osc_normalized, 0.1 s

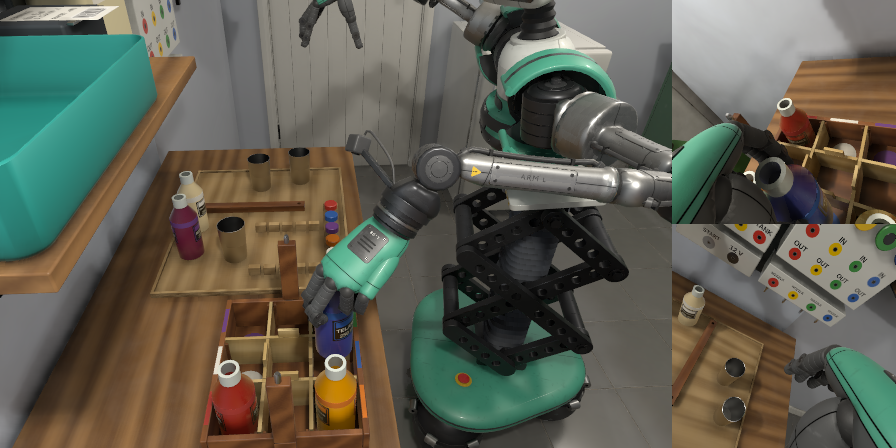R 484 -3 371, 0 0 -100, 100 0 0, 96, tips 15 -12 123, 21 106 124, 4 106 125, -13 107 122, -28 104 102. L 377 584 193, 20 -15 -97, -57 -82 1, 46, tips 15 -16 124, 24 -77 125, 6 -77 125, -10 -43 56, -22 -42 51. Base. Camera 299 1026 641, 14 -80 -58, -99 -17 0

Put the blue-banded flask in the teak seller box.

[0.000, 0.000, 0.000, 0.000, 0.000, 0.000, -1.00, 0.000, 0.000, 0.000, 0.000, 0.000, 0.000, 0.000, 0.000, 0.000, 0.000, 0.000, 0.000, 0.000, 0.000, 0.000, 0.000, 0.001, -0.042, 0.000, 0.000, 0.000, 0.35, 0.000, 0.000, 0.000, 0.000, 0.000, 0.000, 0.000, 0.000, 0.000, 0.000, 0.000, 0.000, 0.000, 0.000, 0.000, 0.000, 0.000, 0.000]
